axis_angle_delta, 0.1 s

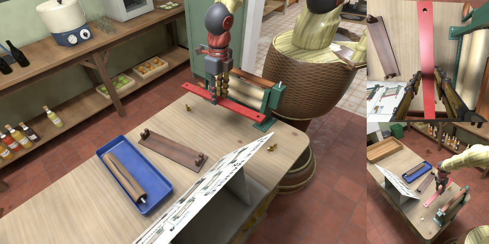R 526 179 166, 0 1 -100, -82 -58 -1, 35. Base. Camera 731 748 659, -7 -70 -71, -97 22 -12

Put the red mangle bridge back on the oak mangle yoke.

position: -3.7 -2.4 5.0; rotation: -0.34 0.41 -0.84 1.8; gripper: 0.0
base: 0.0 0.0 0.0
